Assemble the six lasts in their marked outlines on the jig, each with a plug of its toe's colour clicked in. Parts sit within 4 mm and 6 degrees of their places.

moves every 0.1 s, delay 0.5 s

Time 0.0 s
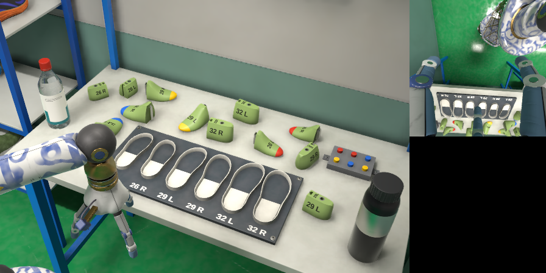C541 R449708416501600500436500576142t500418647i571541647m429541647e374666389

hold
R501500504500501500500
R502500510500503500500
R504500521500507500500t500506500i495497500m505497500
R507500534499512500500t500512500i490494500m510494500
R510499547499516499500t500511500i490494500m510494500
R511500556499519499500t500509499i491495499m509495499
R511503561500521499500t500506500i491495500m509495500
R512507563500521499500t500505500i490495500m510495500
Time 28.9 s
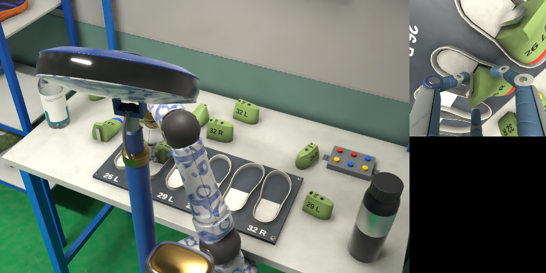C541 R459775547504599509540490591048t500475644i533514646m467513646e485683470

Rt500492501i504504500m496504500
Rt500487502i506507500m494507500
R500500500t500487502i504506500m497506500
Ri501504501m499504501
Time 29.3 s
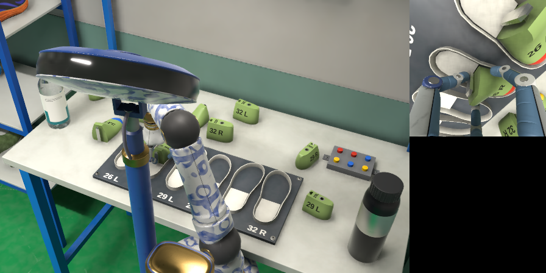C541 R459776547504599510541490591051t500474644i535514646m465514646e484683470

Rt500495501m501502501
Ri499501500
hold
hold
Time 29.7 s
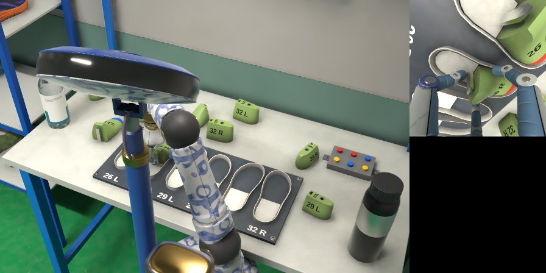C541 R459776547504599510541490591062t500466645i538518646m462518646e484683470

R500493500
R502484500
R510473497500499500500
R519466495499499500500t500497500i502501500m498502500
R534470491499499500500t500491500i507504500m493504500
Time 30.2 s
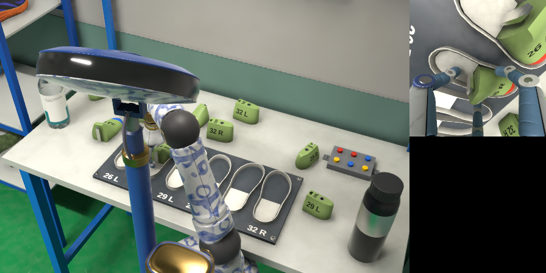C541 R459776547504599510541490591072t500456647i539522646m462522647e484683470

R546480487498498500500t500488500i510506500m490506500
R557490484498498500500
R561497484498498501500
R562500483498498500500
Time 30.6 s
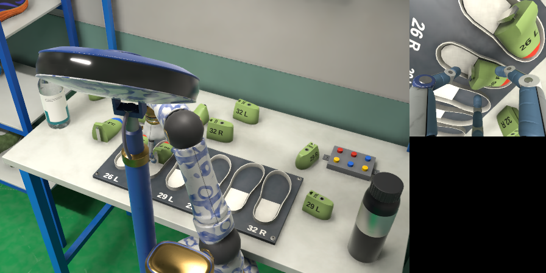C541 R462768546504599510540490591072t500456647i539522646m462522647e487682468

R562500483498497500500
R556500484498498500500
R548500487498498500500
R535500491
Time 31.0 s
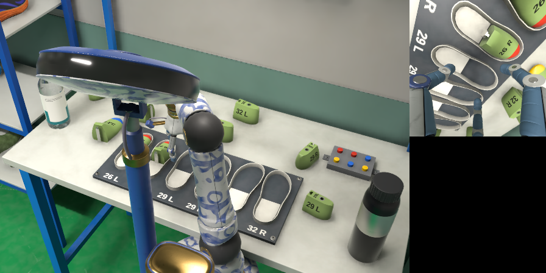C541 R482761541503600508538492592094t500445647i548527646m453527647e498677461

R521500494
R510500497
hold
hold
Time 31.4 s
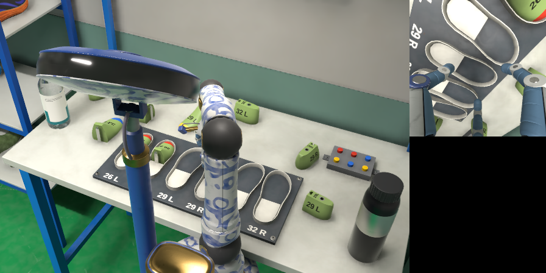C541 R504761535501600506535494594096t500444647i549528646m452528647e509675453

hold
hold
hold
B500501500
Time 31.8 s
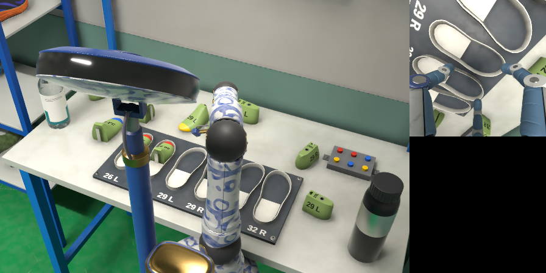C541 R515761532502600505534494594096t500444647i549528646m452528647e511675450

B500504500
B500509500
B499515500
B499520500
B499524500
B499528500
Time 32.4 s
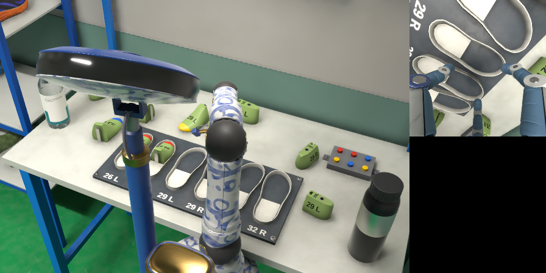C541 R515761532502600505534494594096t500444647i549528646m452528647e511675451

B499532500
B499536500
B499540500
B499544500
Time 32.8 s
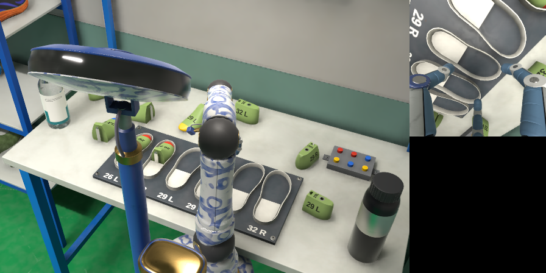C541 R509761534502600505534494594096t500444647i549528646m452528647e506675453

B498546500
B498548500
B498550500
B499552500
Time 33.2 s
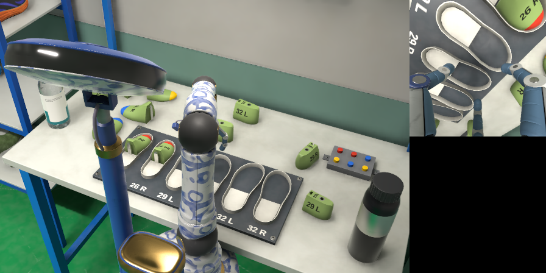C541 R497761539502600505534494594096t500444647i549528646m452528647e494675458

B498553501
B498554501
B498554500
B499554500
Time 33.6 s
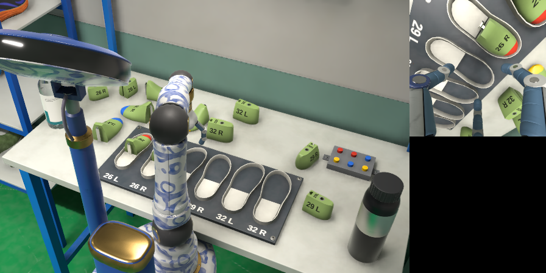C541 R480761547502600505534494594096t500444647i549528646m452528647e476675466

B499553500
B498551500
B498549500
B498548500
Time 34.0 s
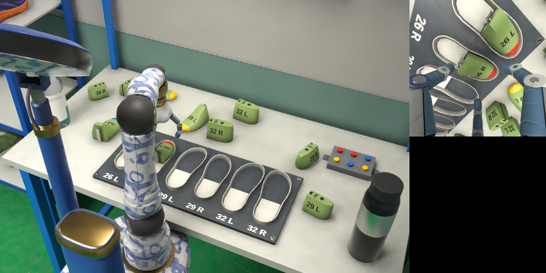C541 R459761556502600505533495594096t500444647i549528646m452528647e456675474

B499545500
B499542500
B499538500
B499535500
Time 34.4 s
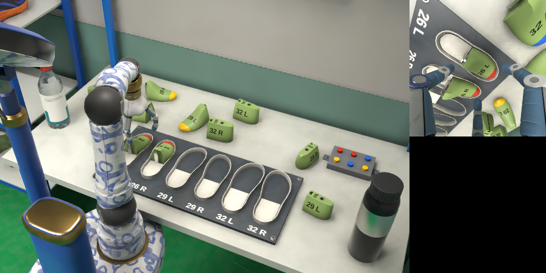C541 R439761565502600505534495594096t500444647i549528646m452528647e435675483

B499531500
B499527500
B499522500
B499517500
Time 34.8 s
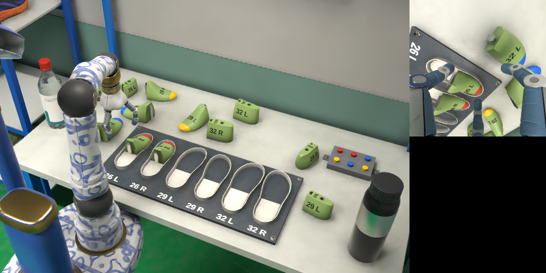C541 R421761572502600505534495594096t500444647i549528646m452528647e418675491

B499512500
B500507500
hold
hold
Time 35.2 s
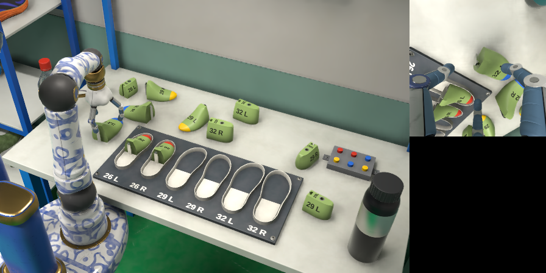C541 R409761578502600505534495594096t500444647i549528646m452528647e405675496

hold
hold
hold
hold
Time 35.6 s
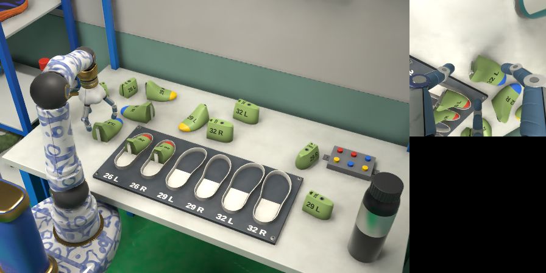C541 R403761580502600505534494594096t500444647i549528646m452528647e400675498

R501509500
R502519500
R503528501500499500500
R503531501
R502530501
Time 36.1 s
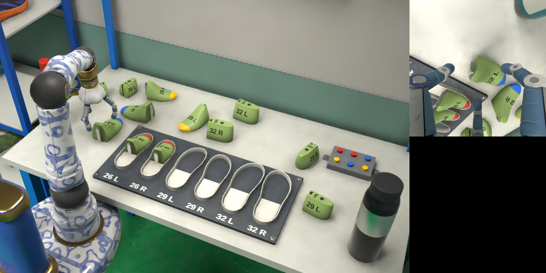C541 R404761580502600505534495594096t500444647i549528646m452528647e400675498

R501526500t500502500i498499500m501499500
R500519499t500505500i495497500m504497500
R500511500t500501500i499499500m501499500
R500505500
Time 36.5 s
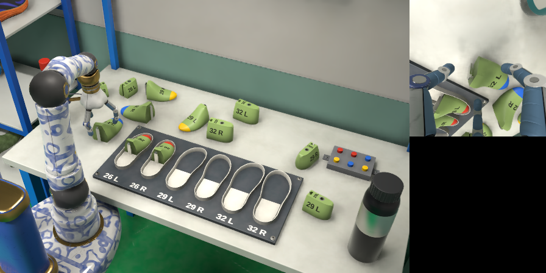C541 R404768580502600505533495594096t500444647i549528646m452528647e399675501

Ri501501500
hold
Rt500502500i497499500m502499500
Rt500508500i492496500m507496500
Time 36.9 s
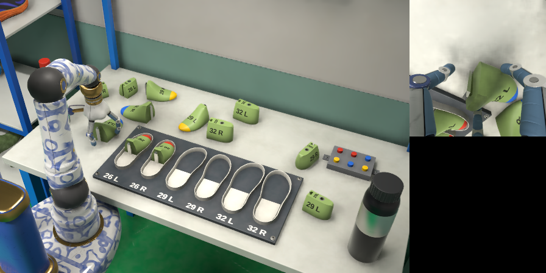C541 R405779580502600505533495594092t500446647i547527646m453527647e396676506

Rt500512500i489494500m510495500
Rt500512500i489494500m510494500
Ri499500500m501500500
Rt500501499i494498499m507498499
Rt500504498i486494497m515494497
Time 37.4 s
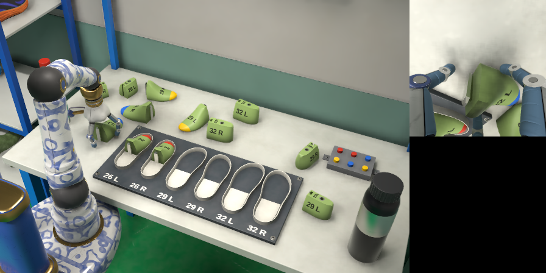C541 R405780580502600505533495594092t500446647i546527646m453527647e396676507

Rt500510497i478489495m523489495
Rt500511498i477489495m523489495
hold
hold
